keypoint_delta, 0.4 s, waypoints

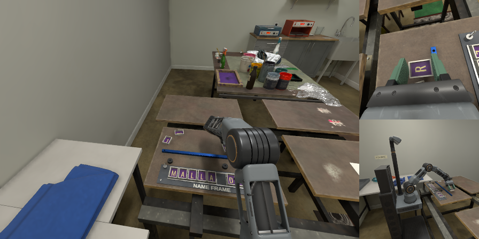R 305 563 527, 80 59 -9, -11 1 -99, 52. Base. Head 9 37. Camera 628, 0 61 79, 100 0 0

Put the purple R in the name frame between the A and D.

R414501388501500492499499501 B500500500 E499500
